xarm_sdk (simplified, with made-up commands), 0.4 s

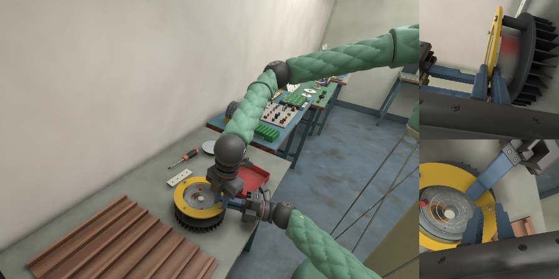R 768 61 112, 0 1 -100, -74 67 1, 20. L 756 27 84, 98 -19 -1, -1 0 -100, 7. Base. Camera 841 551 658, -2 -85 -53, -100 -3 9
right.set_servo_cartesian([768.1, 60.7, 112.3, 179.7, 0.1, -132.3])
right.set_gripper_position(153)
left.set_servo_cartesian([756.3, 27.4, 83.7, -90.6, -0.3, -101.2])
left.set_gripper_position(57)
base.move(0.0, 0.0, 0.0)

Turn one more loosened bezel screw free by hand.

right.set_servo_cartesian([766.9, 60.9, 100.2, 179.7, 0.2, -132.3])
left.set_servo_cartesian([756.9, 27.4, 85.6, -89.9, 0.2, -101.2])
left.set_gripper_position(0)
